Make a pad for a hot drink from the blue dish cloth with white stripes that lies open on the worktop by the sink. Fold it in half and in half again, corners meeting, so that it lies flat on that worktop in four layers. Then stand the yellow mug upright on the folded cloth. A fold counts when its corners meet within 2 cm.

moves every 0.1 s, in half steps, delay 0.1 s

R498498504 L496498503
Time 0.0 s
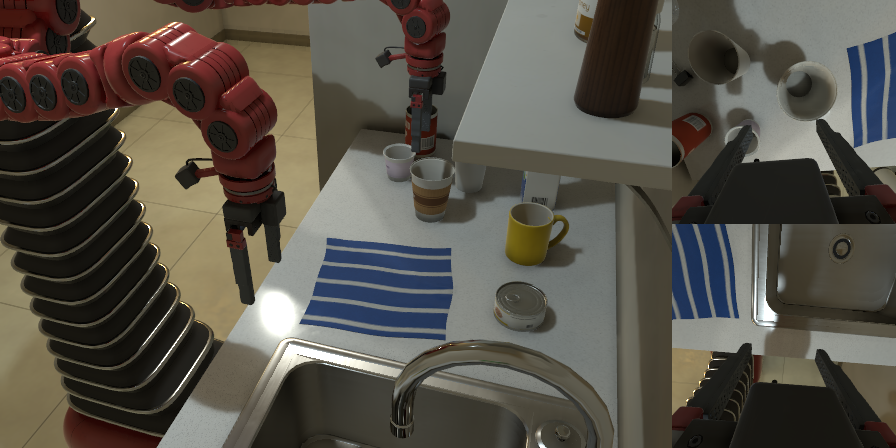C536 R468647415500600500467500406080e422580436 L536661535500600500467500405080e495587562

hold
R506496505502498496500
R517492511504496493500
R531486518506494487500
R544482524511490483500
R557480530513488477500
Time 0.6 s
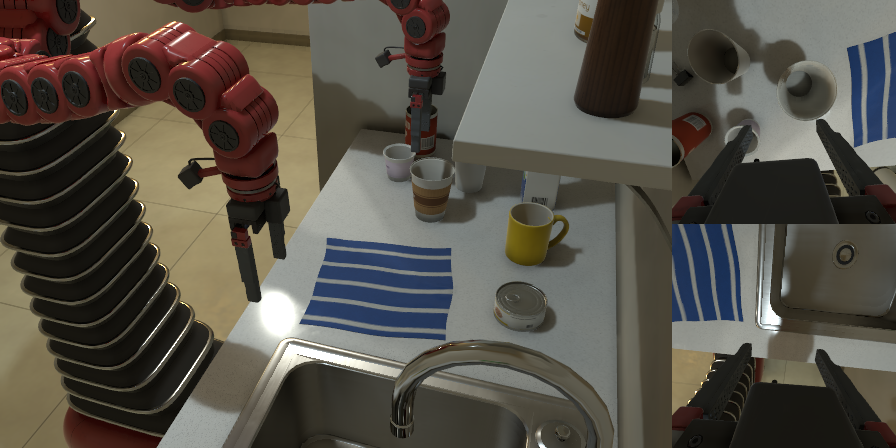C536 R470647417503600502469503405080e423580435 L536661535500600500467500405080e495587562

R565476532516486472500
R573474538518484467500
R576472537520482463500
R575474539519482460500
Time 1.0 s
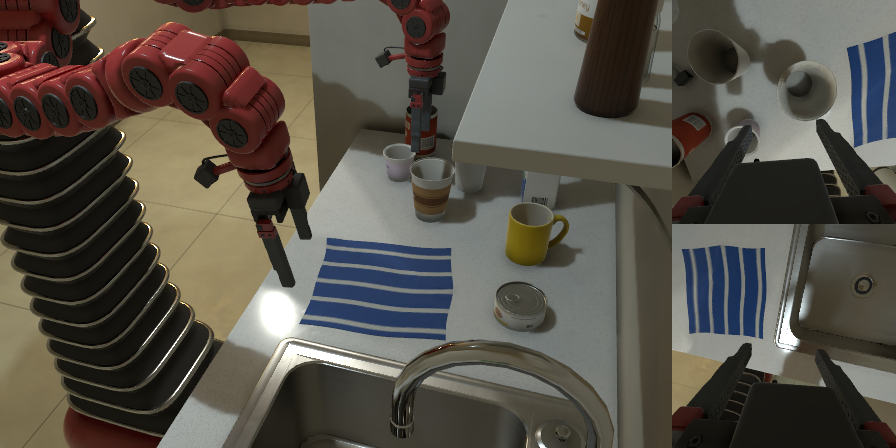C536 R482643422518598512478516404080e425583434 L536661535500600500467500405080e495587562

R572478535520484459500e512556490
R568482533518484458500e512568497
R559494529517486460500e516582499
R552502521512492461500e514586507
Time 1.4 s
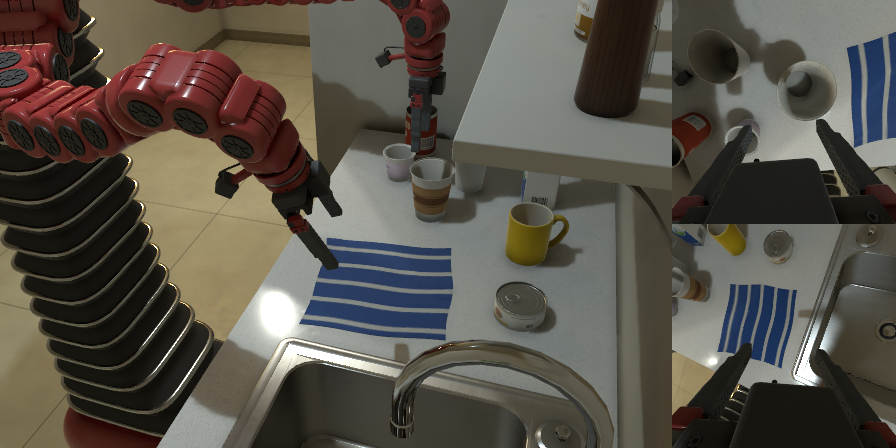C536 R495639428538588527494531405080e427592432 L536661535500600500467500405080e495587562

R540518513510498465500e509596513
R528532507508504470500e506600519
R514546498503510475500e500604527
R501560494500516482500e496606536
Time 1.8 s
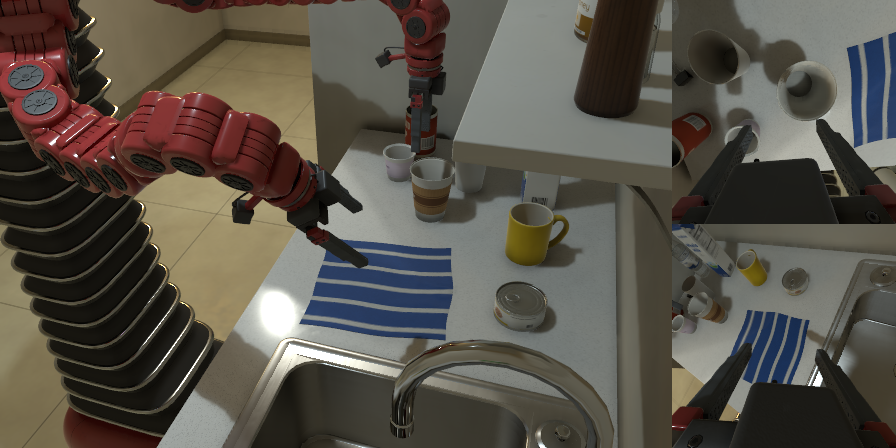C536 R503642430555576534505538408080e428608434 L536661535500600500467500405080e495587562

R488574492496520489500e488604543 Le505500494
R475582497493522496500e483600549
R465586503488520501500e477594556
R456586512487518505500e471588559
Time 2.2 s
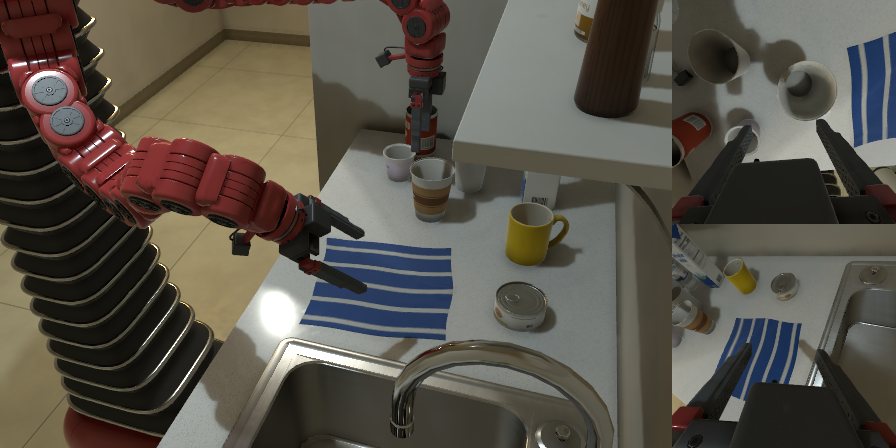C536 R502654429565571527498537407080e426627441 L536661535500600500467500405080e495587562

R452582521483512507500e468578560
R448574530481508511500e464568560
R448564535479504512500e465558559
R448558539477502511500e464550556
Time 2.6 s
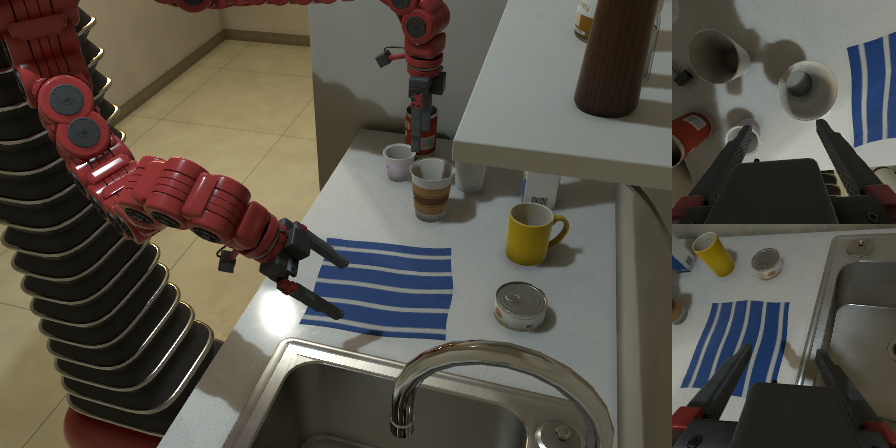C536 R494669431564576514489527404080e420642452 L536661535500600500467500405080e495587562

R452550543477498511500e464542551
R457538543478496509500e465534545
R461532543481494511500e470526539
R467524540482492509500e475520532
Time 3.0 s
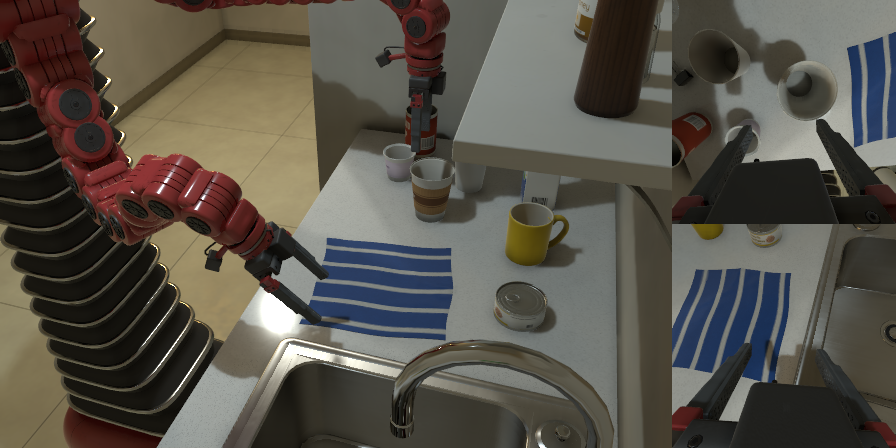C536 R486678439559581503487513402080e413650462 L536661535500600500467500405080e495587562

R473518538485492508500e479514525
R479510530488492505500
R484508523492494503500
R489506514496496503500
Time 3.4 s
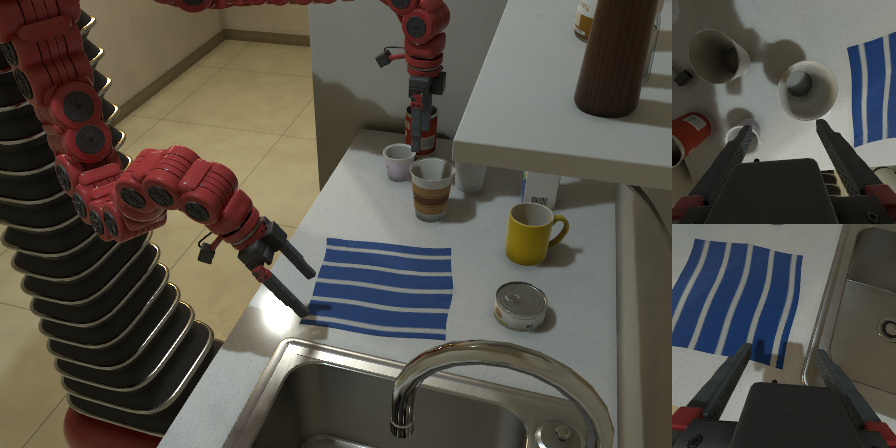C536 R481682445555583497491502400080e408653467 L536661535500600500467500405080e495587562

R494502508
hold
hold
hold
hold
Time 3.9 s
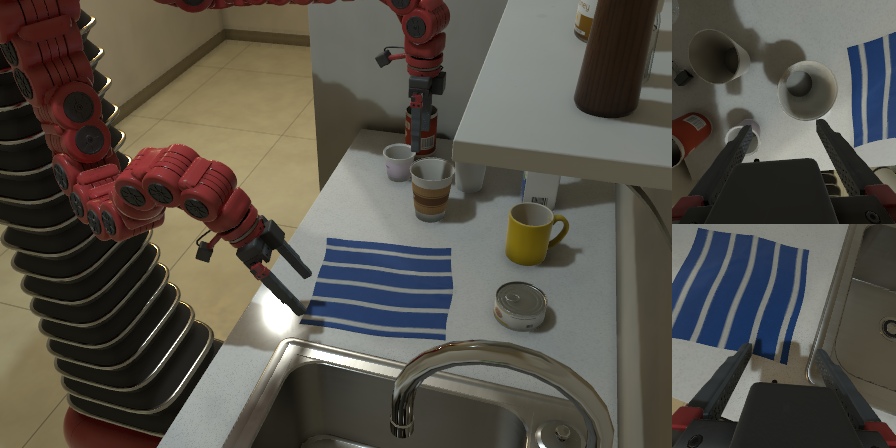C536 R479683447554584496493500400080e407654468 L536661535500600500467500405080e495587562

R497496501
R496494503
hold
hold
hold
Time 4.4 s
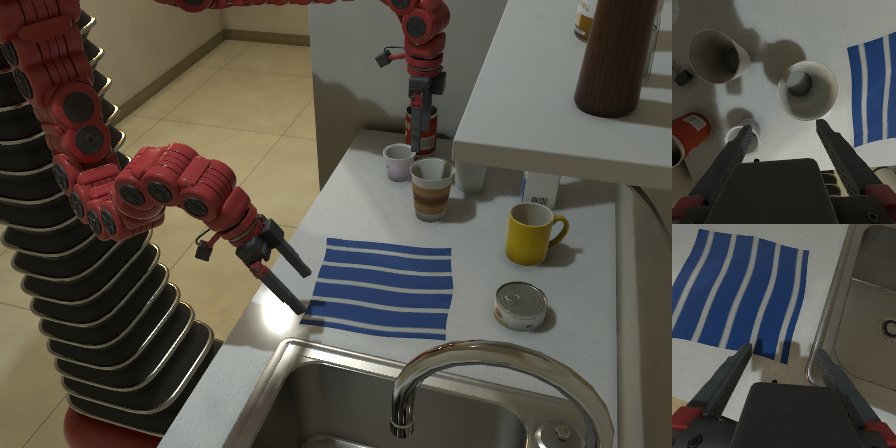C536 R479682447554584496493500400080e407653468 L536661535500600500467500405080e495587562

R500502500499500497496 L490488480497500492496
R504508500499500497488e491506496 L482478455494498484488
R506512501498500495500e485508495 L470468425492496476500
R506514501498502495490e484508492 L461464406490498471490
R502512501e489506495 L469462398490506471500e440532455
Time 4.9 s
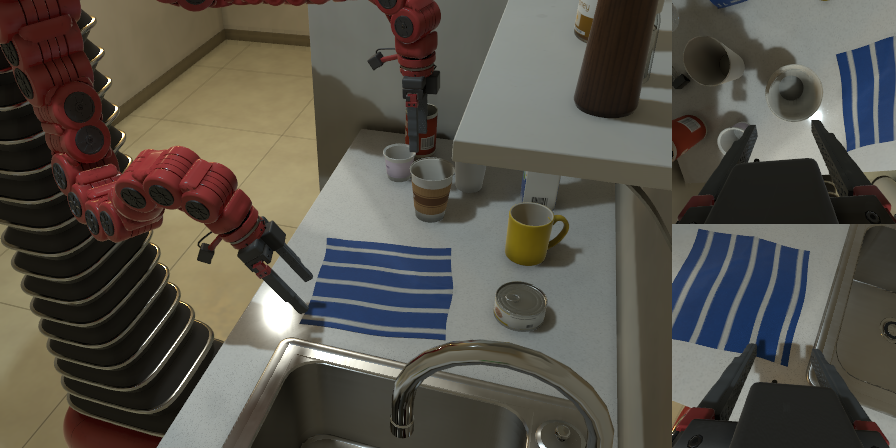C536 R480684447555583496493500400068e406654468 L534658528507600498468500405068e490587561

L483468421492508476500e448564442
L492490467495500488500e455592436
R500500500 L484518510497488501500e456592443
L479528521500486504500e463568457
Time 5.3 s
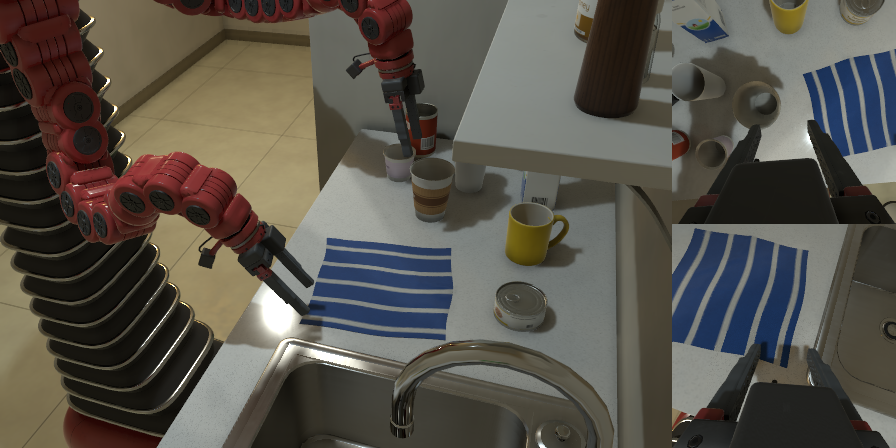C536 R481686447556582495492500400058e404655467 L530652513522597492465501406058e480594552

L479522512502490501500e470538470
R496498503 L485508499502496496500e477518478
L487504489500498496500e479514479
R499502502 L489502486500498496500e479516474
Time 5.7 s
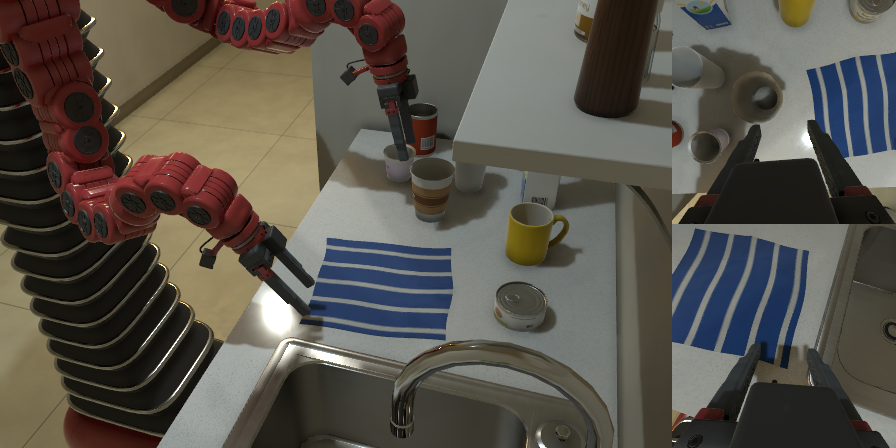C536 R481686447557582495492500400058e404655468 L528656515522597493472500404058e474603547

L489502486498498495500e478518472
L488502488498498495500e476518473
R497498501 L487502489498498495500e476516475
L487502489500498496500e476516475
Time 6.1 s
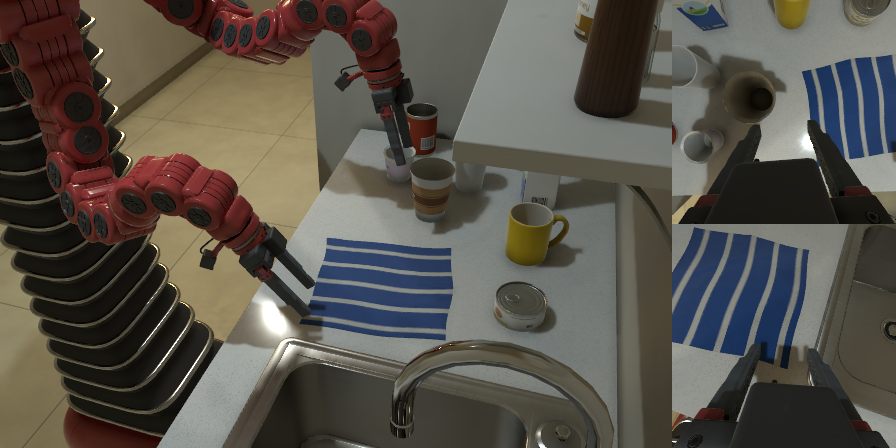C536 R481686447557582495492500400058e404655468 L526657512525597492473499404058e469606542

R497500501e495500493 L487502489500498496500e476514475
R499500502500500500489e494498490 L477510480498496490488e453526459
R497500501e493496488 L453532464496492485500e404552429
R493498501499500502478e495494488 L424558454496488480481e366580410
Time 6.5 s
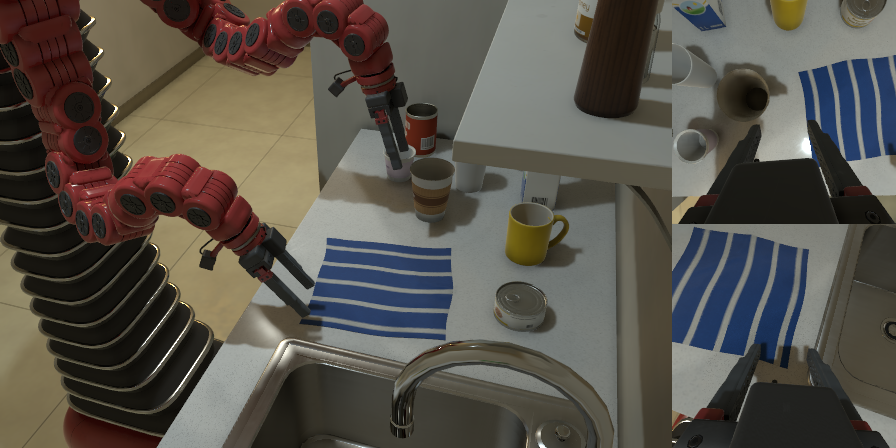C536 R481687447557582495492500400058e403655467 L524658510528596492474500403054e464609537

R491496500501500503500e495492487 L406576461498486481500e351596418
R490494502501500503496e496490485 L400584476500488482500e355600445
Re494490484 L401586489501490485500
R496500505499498502500 L404588500499492488500
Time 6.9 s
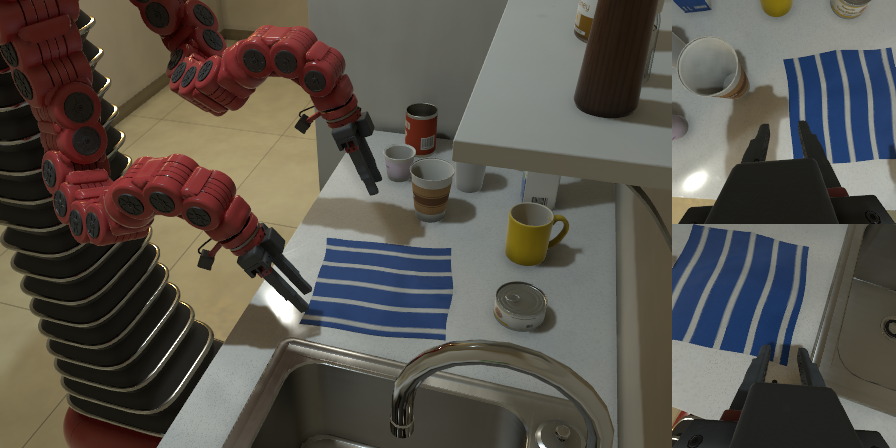C536 R480687447556583495492500400033e401654465 L510669502538592491480499402035e440623524

R498508504499498502500e493496488 L408588506500494491500
R496520503e491502491 L420586510501496494497e406568519
R497528501 L442574510e438562523
R499528502 L466552506501500498500
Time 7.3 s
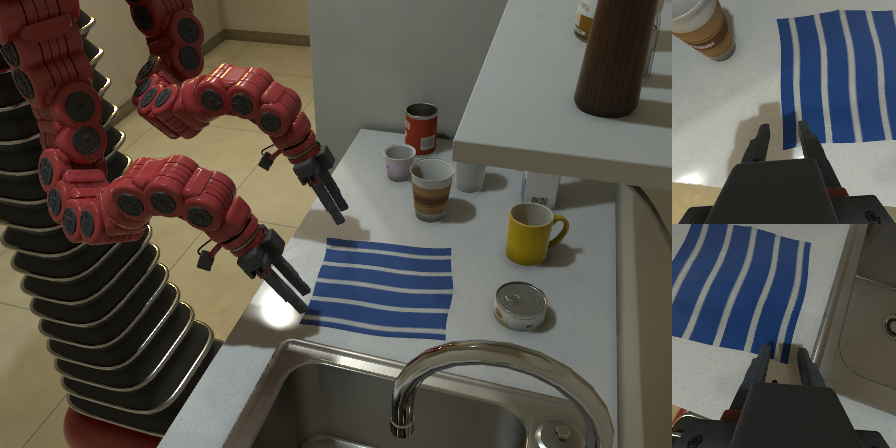C536 R479688447554584496493499400033e400653463 L494685503544589492484499401033e419636524

L483528503
hold
hold
hold
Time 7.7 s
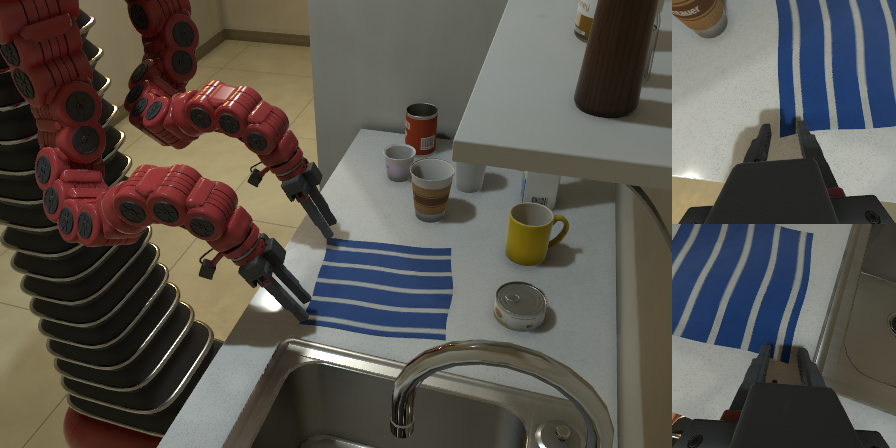C536 R479692447554584496493500400033e399655463 L490692503545589493484500401032e414641526

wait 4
L500496504
hold
R500498504
L498498504
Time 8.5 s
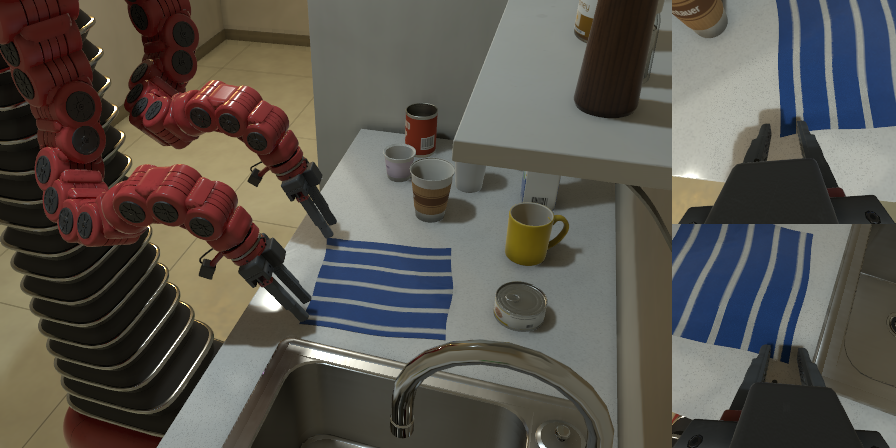C536 R479692447554584496493500400033e399655463 L490692503545589493484500401032e414641526

hold
R499496502
R499498502
R502508496 L502510501
R504520493502500501500 L505522503
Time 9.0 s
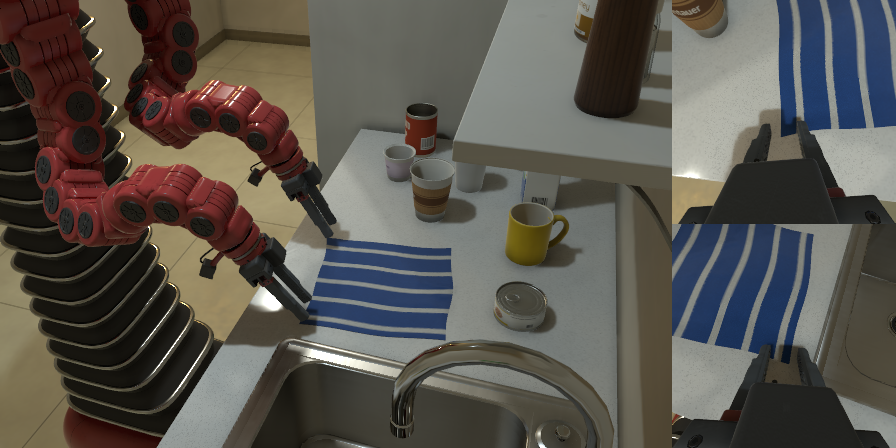C536 R479692447555584496493500400033e399655463 L490692503545589493484500401032e414641526

R504526493 L505528503
R502522496 L503524504
R500516500 L501518503
R499510502 L499512502
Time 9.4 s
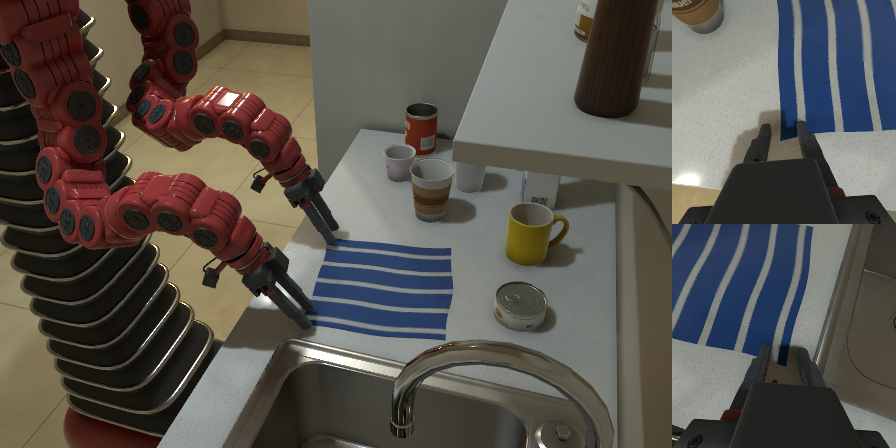C536 R480696446554584497493501400033e399656463 L491696503545589493484500401032e415644527

R499506502 L499506502
hold
L499502502
hold
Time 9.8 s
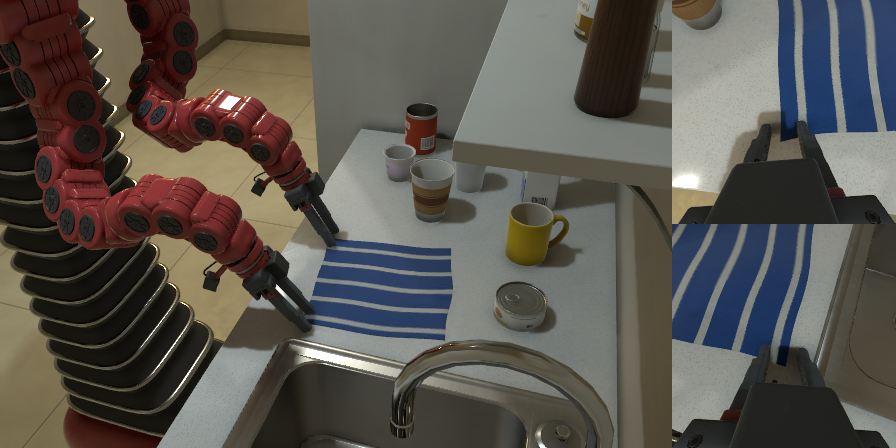C536 R480697446554584496493501400033e399657463 L491698503545589493484500401032e415644528

hold
R500502504 L498502499
R499502506497500501494 L497502496500500500495
R499502511 L499502493
R501502512498500499487 L497502492500500500489
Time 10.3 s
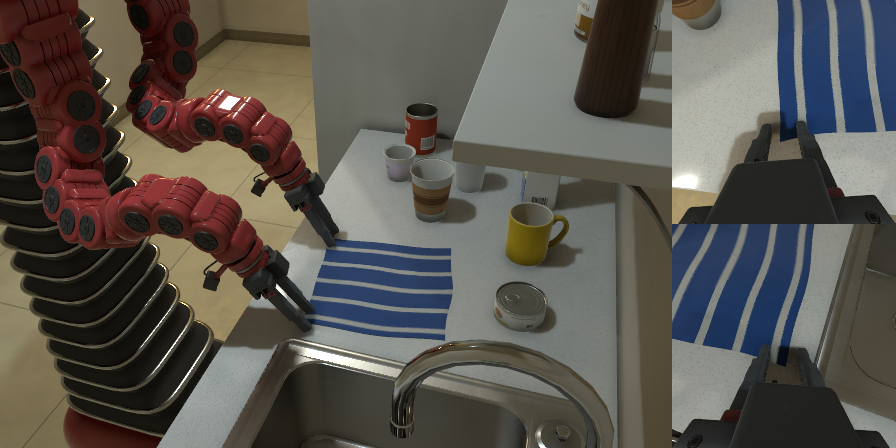C536 R480697446554584496493500400028e399657463 L491698503545589492484499401028e415644528

R501504512 L497502492
R499504511500500500490 L498502495502500501490
R498504513499500502490 L497502492502500501490
R499504511499500502497 L498502495503500499497
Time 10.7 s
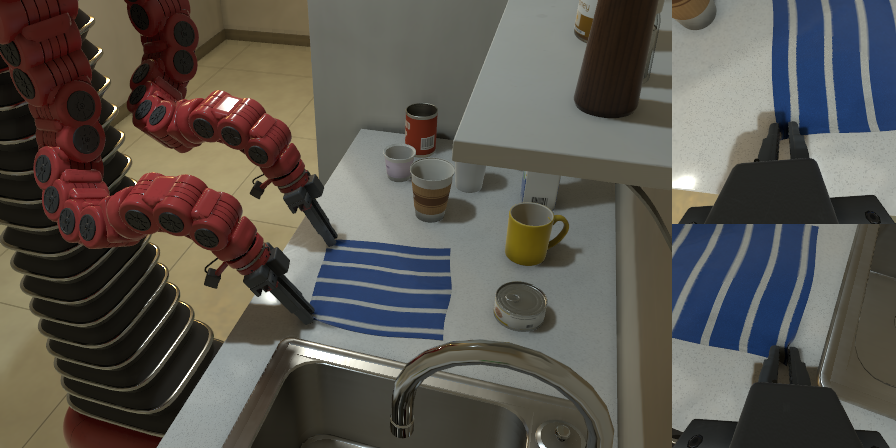C536 R481697448555583496493500400011e399657465 L491698501545589492484500401010e415644527

R499504511 L497502492
R499504511 L497502492500500500503
hold
hold
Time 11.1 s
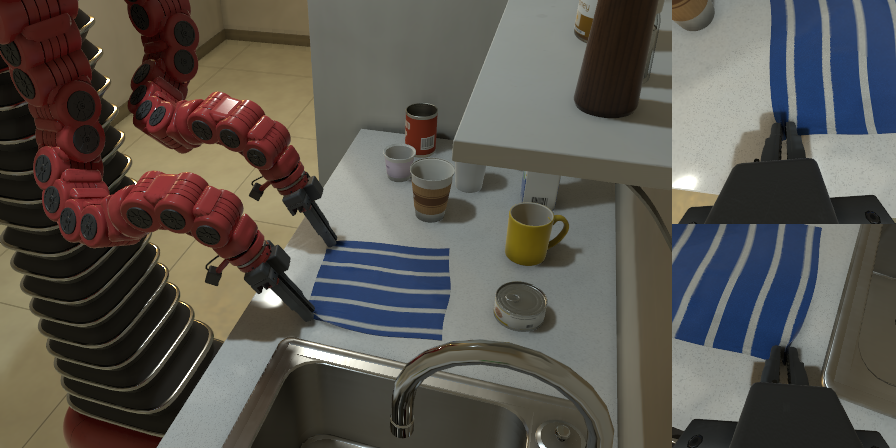C536 R481697449555584496493499400008e399657465 L490698500545589493485500401006e416644527

hold
L498502499500502500495
hold
R498504504
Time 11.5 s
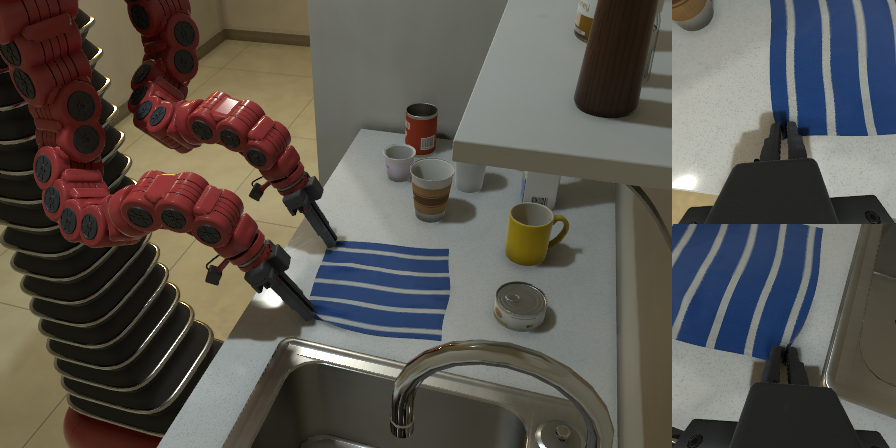C536 R481697449555584495493499400008e399657466 L490698500545589493484500401004e416644527

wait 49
R498500504 L500500500
R499490502 L502488501
R503478499 L504476502
R505470498500500500495 L505468503
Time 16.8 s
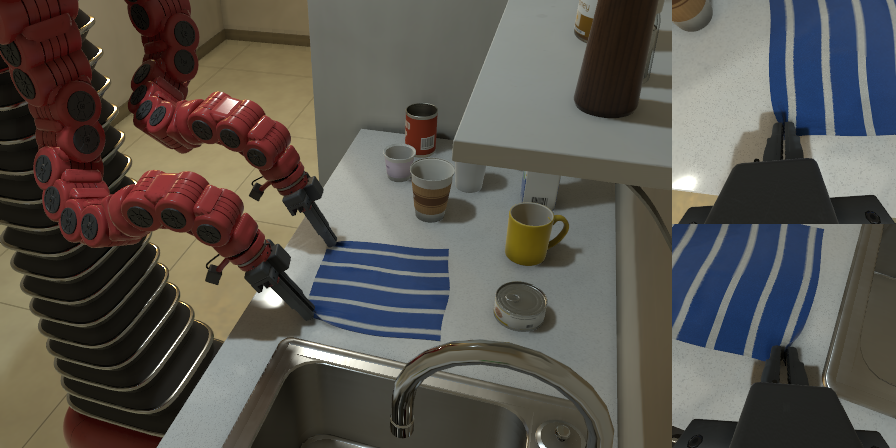C536 R481697449554584496493499400007e399657466 L490698500545589493484500401003e416644527

R504470497 L505468503
R500478500 L503476504
hold
hold
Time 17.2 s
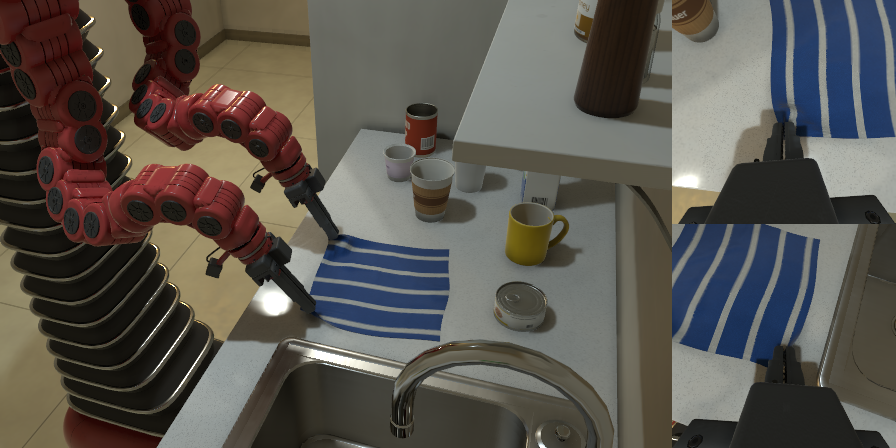C536 R482693449554584496493500400002e401655464 L492693500545589493484500401003e417642525

hold
R493508492
R486518484500500500515
R485518481
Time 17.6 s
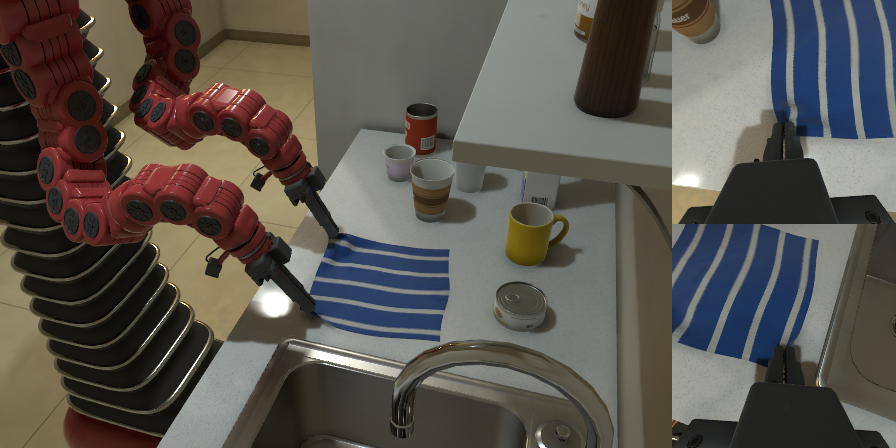C536 R481693448554584496493500400002e401655464 L492692500545589493484500401003e417641525

R489508486500500500532
R496492494
R501480498
R502478501
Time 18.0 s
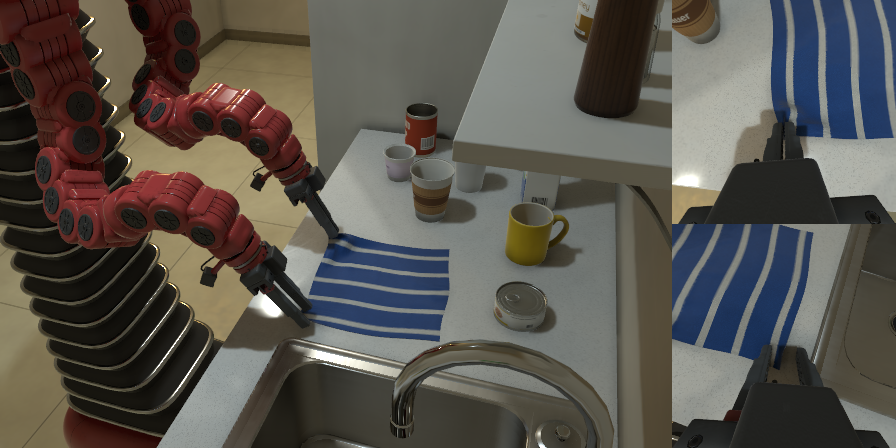C536 R480694445554584496493500400034e399656463 L492692500545589493484500401003e417641525

R499486502
hold
hold
hold
R500506513500500500490
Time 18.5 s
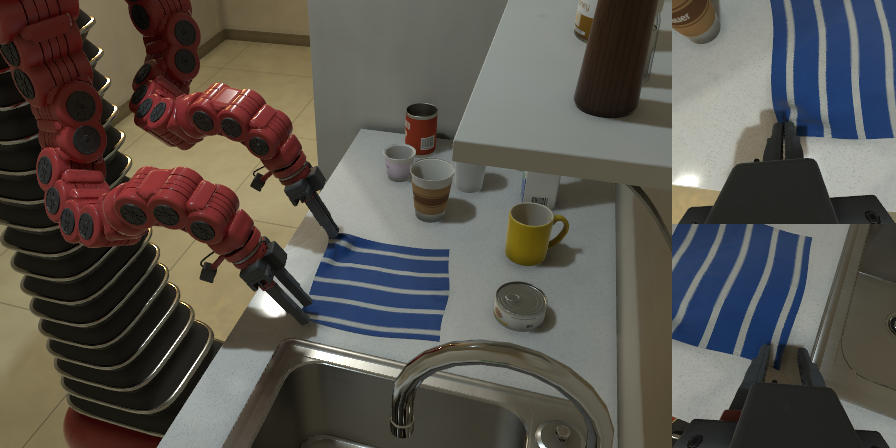C536 R480693445554584496493500400034e399655462 L492692500545589493484500401003e417641525

R499514524
R498520526
R498522517
R498520508
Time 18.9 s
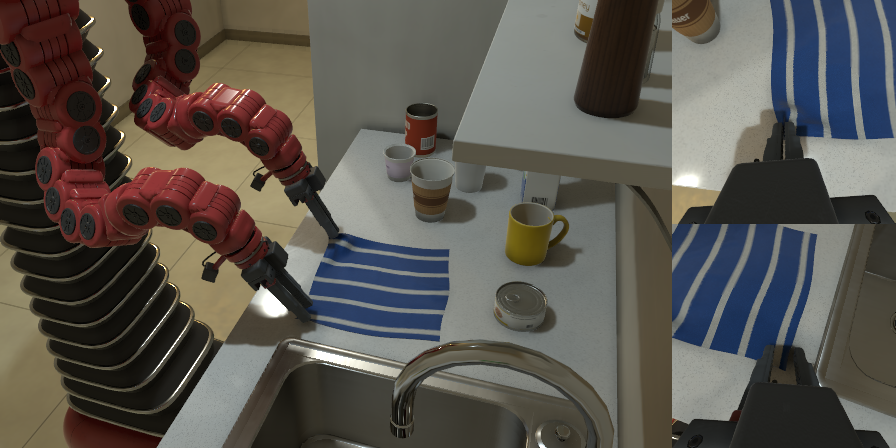C536 R480695448554584496493500400024e399656464 L492692500545589493484500401003e417641525

R496516503
R496510503
hold
hold
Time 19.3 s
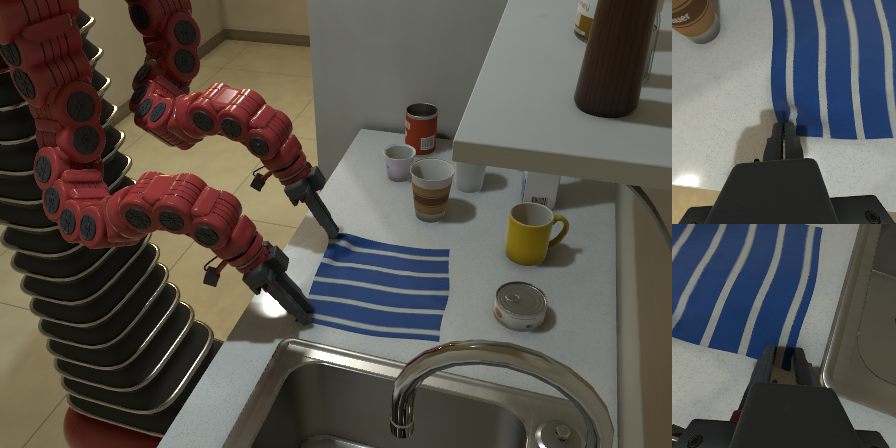C536 R480697448554584496493500400024e398657465 L492692500545589493484500401003e417641525

R498504504
R499504506500500500492
R498504508
R498504508
